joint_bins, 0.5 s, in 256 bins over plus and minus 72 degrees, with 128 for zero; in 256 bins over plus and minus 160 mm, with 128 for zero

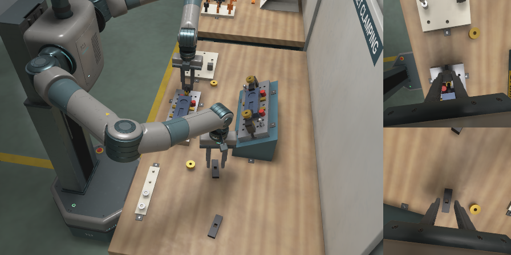R joints 93 38 -104 86 -87 77 -52, 679 -261 888, 0 0 -100, -99 -16 0, 44. L joints 102 35 -110 122 -89 74 -4, 495 139 921, 0 0 -100, 100 -1 0, 27. Torso joints 697. Base. Camera 720 -1077 1936, -11 68 -72, 98 17 1

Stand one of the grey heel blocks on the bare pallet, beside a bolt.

128 128 128 128 128 128 128 88 128 128 128 128 128 128 128 0 128 128 128 128
